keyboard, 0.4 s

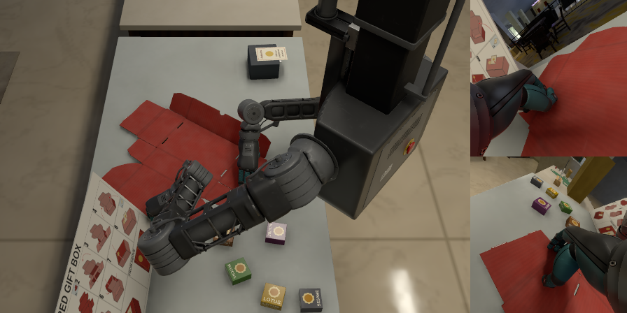R 65 1400 1075, 4 100 -1, -13 0 -99, 64, tips 7 14 123, 21 92 125, 2 94 123, -12 92 122. L -226 1414 920, -11 99 -5, 94 12 32, 0, tips 35 -65 102, 21 -42 63, 5 -42 66, -11 -39 61. Base. Camera 1416, 1 77 64, 100 -1 0

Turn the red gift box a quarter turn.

R> a1 r32 z6 L> d34 r28 w18 middle 0 1 -1 ring 0 2 -3
